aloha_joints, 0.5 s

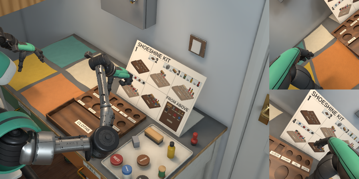R joints 76 26 -57 95 40 -92 52, 592 -67 196, 0 0 -100, 100 0 0, 96, tips 15 -12 123, 24 105 124, 6 106 125, -10 40 67, -22 38 61. L joints 14 39 24 143 49 -112 20, 379 317 212, 0 0 -100, -100 0 0, 96, tips 15 12 123, 21 -106 124, 4 -106 125, -13 -107 122, -28 -104 102. Torso joints 239. Base. Camera -139 -981 1172, 51 57 -65, 74 -67 1
[0.237, 0.683, 0.415, 2.488, 0.861, -1.956, 0.342, 1.00, 0.015, 0.012, 0.123, 0.021, -0.106, 0.124, 0.004, -0.106, 0.125, -0.013, -0.107, 0.122, -0.028, -0.104, 0.102, 1.318, 0.461, -0.994, 1.658, 0.695, -1.601, 0.905, 1.00, 0.015, -0.012, 0.123, 0.024, 0.105, 0.124, 0.006, 0.106, 0.125, -0.010, 0.040, 0.067, -0.022, 0.038, 0.061, 0.239, 0.000, 0.000, 0.000]

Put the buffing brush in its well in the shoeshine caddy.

[0.238, 0.684, 0.414, 2.488, 0.861, -1.957, 0.343, 1.00, 0.015, 0.012, 0.123, 0.021, -0.106, 0.124, 0.004, -0.106, 0.125, -0.013, -0.107, 0.122, -0.028, -0.104, 0.102, 1.265, 0.579, -0.948, 1.692, 0.733, -1.535, 0.822, 0.68, 0.015, 0.008, 0.124, 0.024, 0.088, 0.126, 0.006, 0.085, 0.125, -0.010, 0.040, 0.066, -0.021, 0.039, 0.060, 0.239, 0.000, 0.000, 0.000]
